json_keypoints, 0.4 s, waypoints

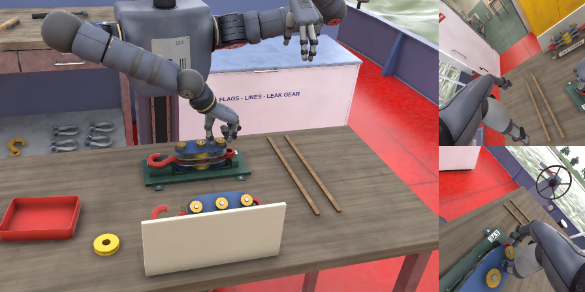R 424 54 93, 0 0 -100, -14 99 0, 35, tips 15 22 125, 24 72 125, 6 72 125, -10 40 66, -22 39 59. L 405 273 331, 0 0 -100, -100 0 0, 96, tips 15 12 123, 23 -106 124, 6 -106 125, -10 -40 66, -21 -39 60. Base. Camera 1387 -341 734, -78 32 -54, 35 93 4
{"right": {"points": [424.6, 54.2, 213.0, 428.4, 27.0, 93.0, 420.5, 81.5, 93.0], "thumb": [14.6, 22.0, 124.6], "index": [23.5, 72.0, 125.2], "middle": [6.4, 72.2, 125.3], "ring": [-9.8, 39.9, 66.1], "little": [-21.7, 38.7, 59.3]}, "left": {"points": [405.2, 273.5, 451.2, 347.2, 273.4, 331.2, 463.2, 273.5, 331.2], "thumb": [15.1, 12.3, 123.0], "index": [23.2, -105.6, 124.3], "middle": [6.1, -106.2, 125.3], "ring": [-9.8, -40.3, 66.4], "little": [-21.5, -38.5, 59.8]}, "base": [0.0, 0.0, 0.000]}

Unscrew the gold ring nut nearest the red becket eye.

{"right": {"points": [424.7, 54.2, 213.2, 427.3, 35.2, 93.2, 421.7, 73.3, 93.2], "thumb": [14.7, 31.3, 124.6], "index": [23.6, 63.6, 125.3], "middle": [6.4, 63.5, 125.3], "ring": [-9.9, 39.9, 65.5], "little": [-21.5, 38.6, 59.2]}, "left": {"points": [405.3, 273.5, 451.2, 347.3, 273.4, 331.2, 463.3, 273.5, 331.2], "thumb": [15.0, 12.0, 123.1], "index": [23.1, -105.7, 124.2], "middle": [6.2, -106.2, 125.3], "ring": [-9.8, -40.5, 66.4], "little": [-21.3, -38.5, 59.7]}, "base": [0.1, 0.0, 0.000]}
